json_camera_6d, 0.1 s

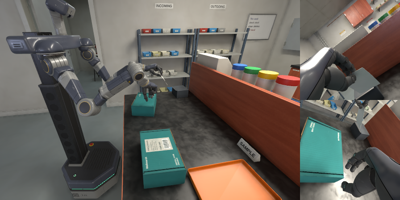R -8 -15 864, 6 86 51, 52 -46 72, 30, tips 15 24 125, 24 69 125, 7 70 125, -10 40 67, -22 39 60. L 86 -205 1091, 72 61 33, -69 66 29, 0, tips 16 -41 123, 23 -52 125, 6 -52 124, -10 -42 56, -22 -42 51. Base. Camera 1337, -2 -90 -44
{"right": {"position": [-0.008, -0.015, 0.864], "rotation": [-0.850, -0.219, 0.480, 0.524, -0.459, 0.717], "gripper": 0.030, "thumb": [0.015, 0.024, 0.125], "index": [0.024, 0.069, 0.125], "middle": [0.007, 0.070, 0.125], "ring": [-0.010, 0.040, 0.067], "little": [-0.022, 0.039, 0.060]}, "left": {"position": [0.086, -0.205, 1.091], "rotation": [0.047, 0.436, -0.899, -0.691, 0.664, 0.286], "gripper": 0.000, "thumb": [0.016, -0.041, 0.123], "index": [0.023, -0.052, 0.125], "middle": [0.006, -0.052, 0.124], "ring": [-0.010, -0.042, 0.056], "little": [-0.022, -0.042, 0.051]}, "base": [0.000, 0.000, 0.000]}

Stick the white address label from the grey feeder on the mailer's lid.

{"right": {"position": [-0.008, -0.015, 0.864], "rotation": [-0.849, -0.219, 0.480, 0.524, -0.459, 0.717], "gripper": 0.030, "thumb": [0.015, 0.024, 0.125], "index": [0.024, 0.069, 0.125], "middle": [0.006, 0.070, 0.125], "ring": [-0.010, 0.041, 0.066], "little": [-0.021, 0.039, 0.060]}, "left": {"position": [0.034, -0.195, 1.068], "rotation": [-0.014, 0.435, -0.901, -0.698, 0.641, 0.320], "gripper": 0.000, "thumb": [0.016, -0.048, 0.120], "index": [0.022, -0.049, 0.123], "middle": [0.006, -0.049, 0.123], "ring": [-0.011, -0.043, 0.056], "little": [-0.021, -0.041, 0.051]}, "base": [0.000, 0.000, 0.000]}
